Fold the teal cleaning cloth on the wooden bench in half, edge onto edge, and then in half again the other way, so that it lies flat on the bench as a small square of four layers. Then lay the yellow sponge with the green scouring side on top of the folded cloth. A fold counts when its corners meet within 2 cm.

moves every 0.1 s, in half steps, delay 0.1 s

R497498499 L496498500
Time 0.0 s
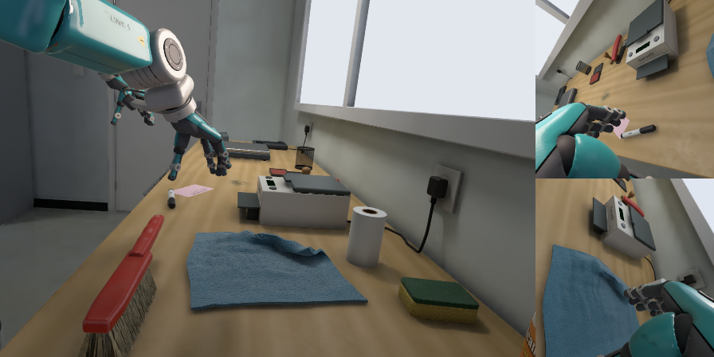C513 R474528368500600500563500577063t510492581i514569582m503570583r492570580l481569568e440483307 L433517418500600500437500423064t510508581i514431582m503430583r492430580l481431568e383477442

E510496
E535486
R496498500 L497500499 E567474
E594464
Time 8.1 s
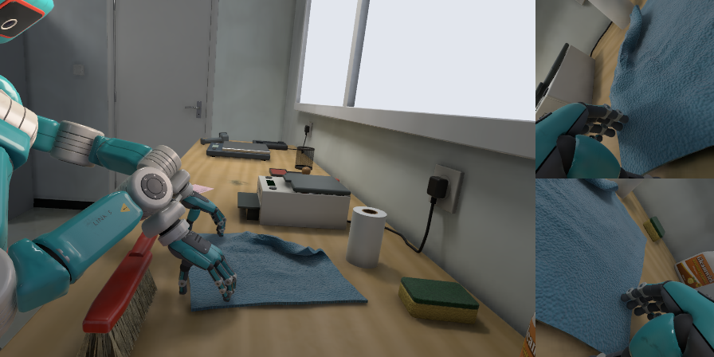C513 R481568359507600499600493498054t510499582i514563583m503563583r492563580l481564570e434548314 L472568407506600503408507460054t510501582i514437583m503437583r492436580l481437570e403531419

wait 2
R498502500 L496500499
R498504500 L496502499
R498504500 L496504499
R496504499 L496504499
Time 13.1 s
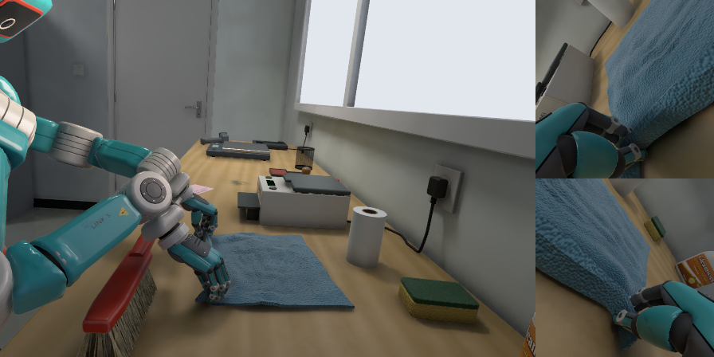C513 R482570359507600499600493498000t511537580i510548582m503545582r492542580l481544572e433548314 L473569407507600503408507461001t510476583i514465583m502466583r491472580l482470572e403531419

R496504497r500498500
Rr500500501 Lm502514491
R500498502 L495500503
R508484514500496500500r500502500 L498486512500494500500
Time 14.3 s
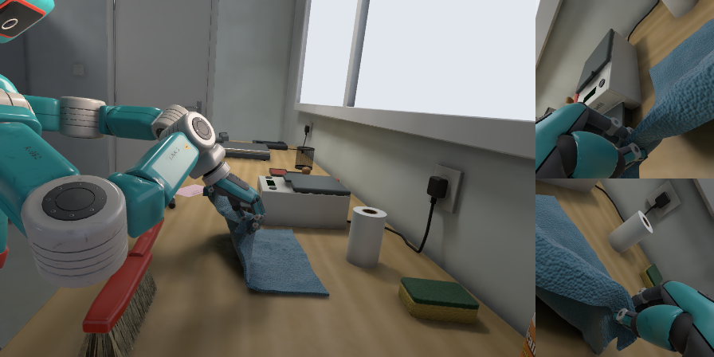C513 R493548378508600501598492518000t512538580i510548582m502544582r492540579l481544572e455534324 L474548421506600505419508441000t511476583i514466583m502466583r492473579l482470572e404517422

R511458541502488500500r500501500 L479462535500480498500
R506462542502484498500r500502500 L478464530500482500500
R508458556500480498500r500501500 L475458538502478500500
R511448571500476498500r500498500 L468450549502472498500
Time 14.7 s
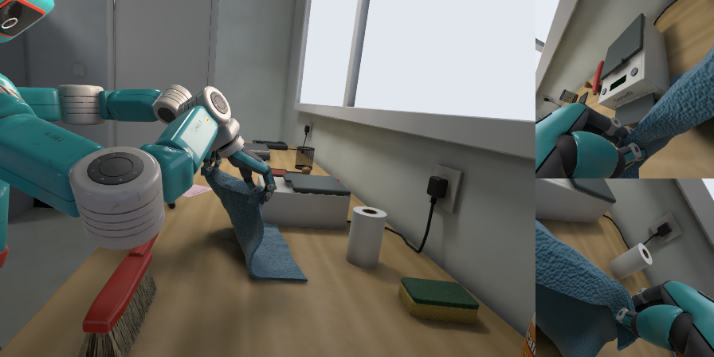C513 R496540387507600503595492529000t512538580i510548582m502544582r492541580l481544572e461528332 L471539429506600506429508430000t511476583i514466583m502466583r492473579l482470572e403511425

R511440581503472496500r500496499 L465444557500470498500e490464512
R511436581503472496500r500498500 L463440558500470500500e489460506
R510436577501474496500r500503501 L463438556502468498500e490464500
R510436575503474496500r500505501 L464440552502470498500
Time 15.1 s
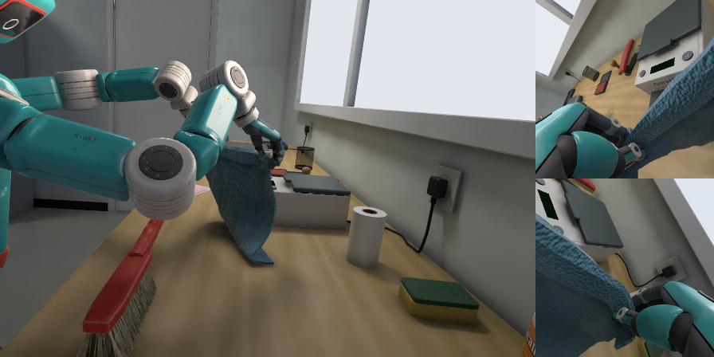C513 R499528405508600505587491548000t513539579i510548582m502544582r492539579l481544572e466527352 L465527441505600508446509416000t511476583i514466583m502467583r492473579l482470572e400504428

R506436554503480496500 L471440537503478496500r502504498
R501436525503490496500t505531466r500499499 L478440518505486493500
R496446501r500494498 L483448503505494493500
R494462491502502498500 L483464493
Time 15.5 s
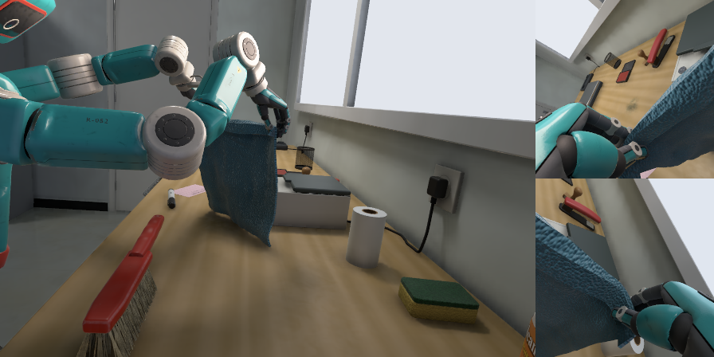C513 R500514415509599507580489558000t515539579i511548582m502544582r492542580l481544572e465518365 L461514448507599512459514410000t512476583i514466583m502467583r492474579l482470572e398497428

R491496484500502500500r500497499 L482496488498500502500
R488532479497502504500r500503501 L482532486493500507500e493506513
R479552470497504507500r500504502 L476554477492500509500e489512524
R469558458497504507500r500503501 L464560465493500507500t506458462e481516535
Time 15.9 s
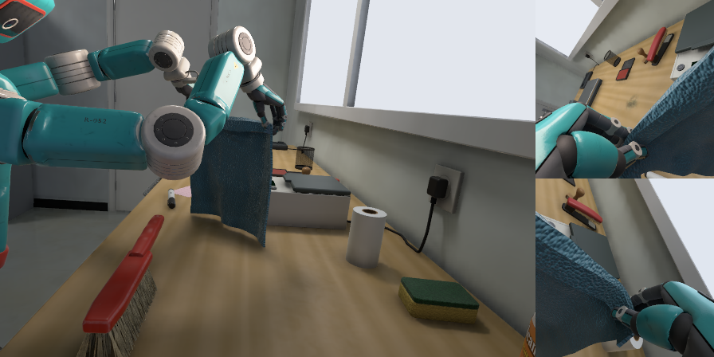C513 R498516412508600505580491559000t515539579i511548582m502544582r492539579l481544572e466518364 L458516445505599509459510409000t513476583i514466583m502467583r493475578l482470572e396495429

R461560450497502506500r500499500 L454562455493500505500e478524539
R457560445499502504500r500499500 L450562450495500503500
R458560443499502504500r500499500 L453562448495500503500
R458560443497504506500r500502500 L452562450495500503500
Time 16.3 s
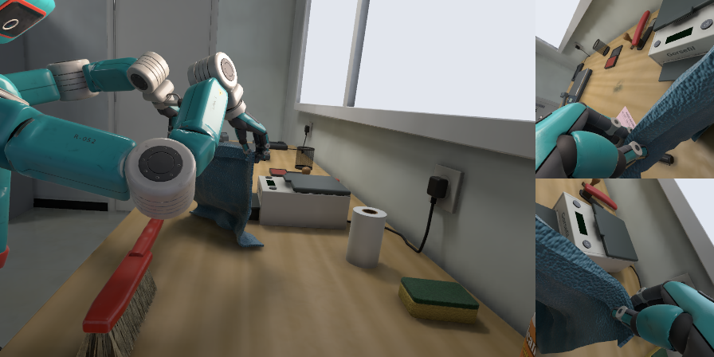C513 R490529402504600504581495559000t515539579i511548582m502544582r492540580l481544572e466527352 L450529435502600505459506409000t513476583i514466583m502467582r493475578l482470572e392499437

R459558446497504506500r500503500e482508421 L454560451493502503500
R459556448497502504500r500501500e477496416 L454558451e498522510
R464546455497502504500r500496499 L461550458495500503500e500506502
R472534464 L469538470e500506502
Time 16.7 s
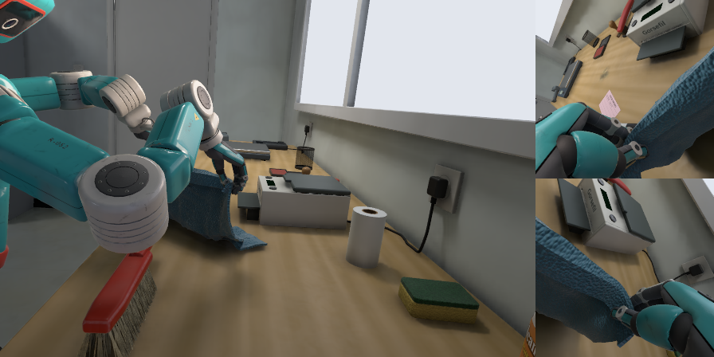C513 R481541392501600501581499559000t515539579i511548582m503544582r492542580l481544572e462530335 L441541425501600502458502409000t513476583i514466583m502467582r493475578l482470572e391504440

R484520479498502502500r500498499 L481522484e502508500
Rr500503501 L489510494e500506502
Le500500500
Rr500501500
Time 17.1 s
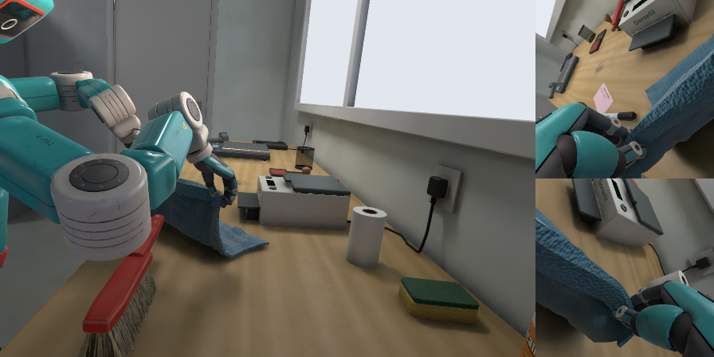C513 R479545389499600500581501559000t515539579i511548582m503543582r492540579l481544572e459529328 L439545422500600501459501409000t513476583i514466583m502467582r493475578l482470572e391505440

Rr500499499
Rr500498499
Rr500497499
hold
Rr500500501
R501504494500504498500r500502501 L500508500498502500500
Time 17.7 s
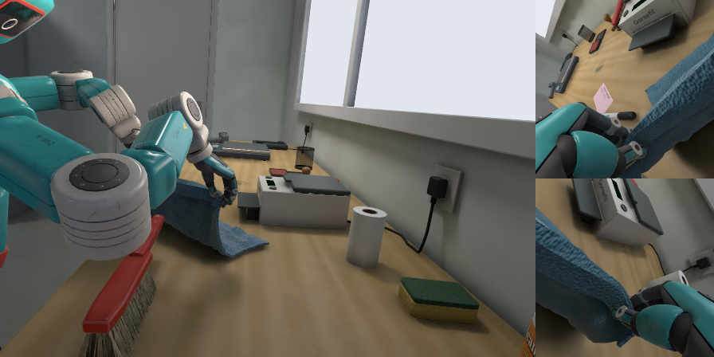C513 R479545389499600500581501559000t515539579i511548582m503543582r492538578l481544572e459529328 L439545422500600501459500409000t513476583i514466583m502467582r493475578l482470572e391504439

R506522489500508498500r500503501 L510524502498508500500
R516536493497512504500r500504501 L522538510495510503500
R533540510492510513500r500501500 L536542525486508508500
R543538529486508518500r500498499 L545542541480506510500
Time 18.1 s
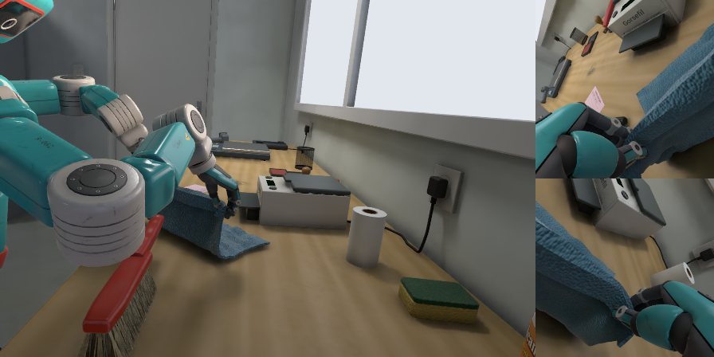C513 R481551388496600499584504555000t515539579i511548582m503543582r492542580l481544572e458530328 L443550423498600497455497411000t513476583i514466583m502467582r493475578l482470572e392507439

R544534539483504523500r500496499 L547538552473504513500
R536530537483502525500 L541534550471502515500e520544479
R525530527485502524500r500499500 L535534543475500514500
R517532515488502518500r500504501 L522538533480500510500
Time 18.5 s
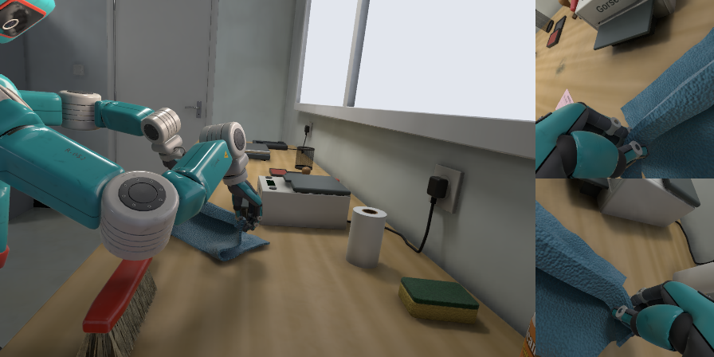C513 R490558397479597488582525552000t515540579i511548582m503543582r492538579l481544572e462536343 L453558433488597478455475414000t513476583i514466583m502468582r493475578l482470572e395515437

R509534506492502513500 L511536518487500506500
R502528500495502507500r500503501 L501530506491502502500
R500514498t504530467r500497499 L496518501
R499504496r500495498
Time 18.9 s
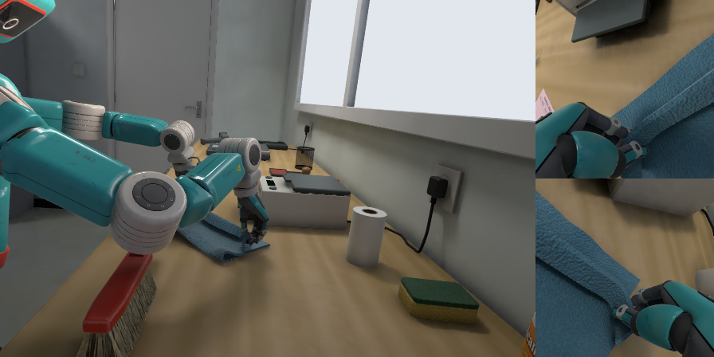C513 R491565399470594482579535551000t516540579i510548582m502542581r492542580l481544572e462538350 L456565437484594470456466417000t513476583i514466583m502468582r493475578l482470572e399520431

Rr500497499
Rr500501500
hold
R499498496t502528471i503478492m501492497r500503501 Lt505459465i497525483m501511493r500500499l500499500
R500498498501502496500t498514487i503486496m500499499r500506501l500504500 L496500499502500498500t501471482i499512493m501501498r498492502l498495501
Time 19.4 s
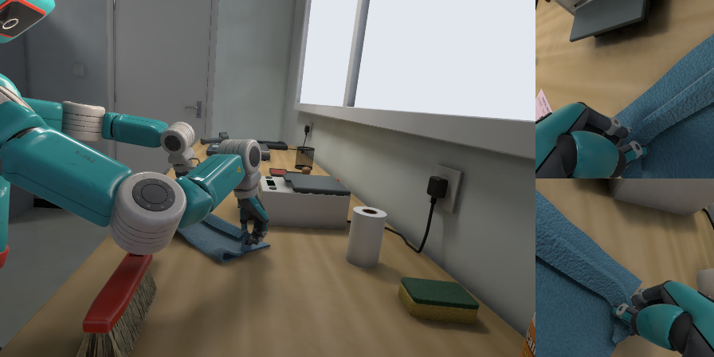C513 R492565399470594482579535551000t517541578i511549582m503541581r492540579l481544572e462538350 L456565437484594470456466417000t513476583i514466583m502468582r493475578l482470572e399520431

R502498500503502494500t494494500i501498500m500508501r500511501l500508500 L498500502505500497500t498495497i500493500m500487501r497479503l497483501
R504500503506502491500t490471504i499503500m500513502r500511501l500509500 L499502504509500496500t497515500i500483500m500484501r499476503l500479500
R505500505507502487500t489465503i500504501m500512502r500508500l501507500 L501502506514500492500t496519499i501483498m500484500r500483501l501483499
R506502509509502483500t491466501i501505501m500508501r500504500 L504502509516500491500t497520499i500487498m500487499r501491499
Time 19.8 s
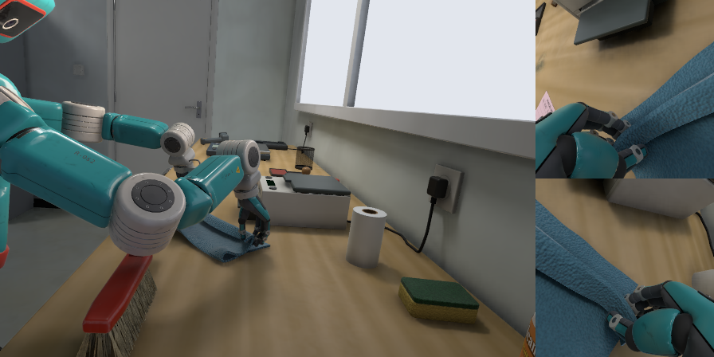C513 R493565399475596485581529551013t513527581i514550582m503550582r492551580l481552572e462538350 L457565438486596474455471415016t512480582i514454584m503455583r490455581l480452573e399520431

R510502514512500482500t497486500i500502500m500502500 L508502512518500489500t499508500i500495499m500494500r501494499l501496499
R515502517514500480500t500499500 L514502515521500488500t500501500i500500501
R516500521512500480500 L515500519521502488500
R518498524512500482500t501504500m500499500 L516500523521500486500m500501500
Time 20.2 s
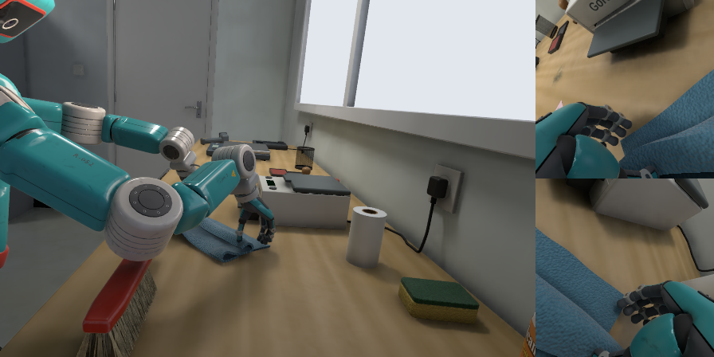C513 R497566404490599494584512553037t509507582i514553583m503554583r492553580l482555572e461540349 L462566442495599490453489412036t510492582i514446583m503446583r492447580l482446572e400521429

R520496524509500483500t501503500 L516498523517500483500i500501500
R520494524507500487500t501501500 L516492523516500481500e506516489
R518486524506500491500 L514484521514500480500
R515468519505500493500 L509470516511498484500
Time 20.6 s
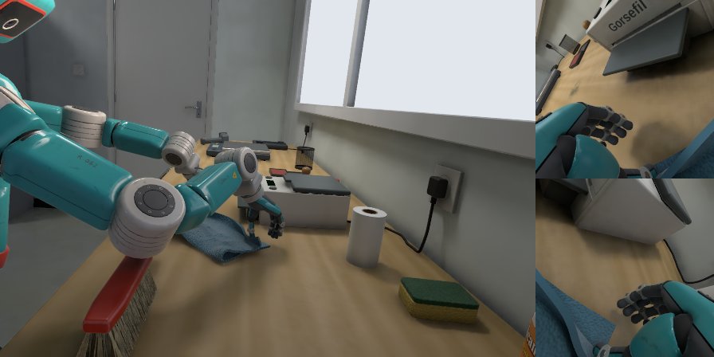C513 R502565409499600499585501553034t510509582i514553583m503553583r492553580l482555572e461541352 L466565447507600501453504412035t510491582i514447583m503447583r492447580l482446572e401523428

R508452512505500493500 L504452511510498490500
R502440502506502491500 L499438504508500500500
R496442497505500493500 L494442499505500505500
R494466497503500496500 L493468497501500504500
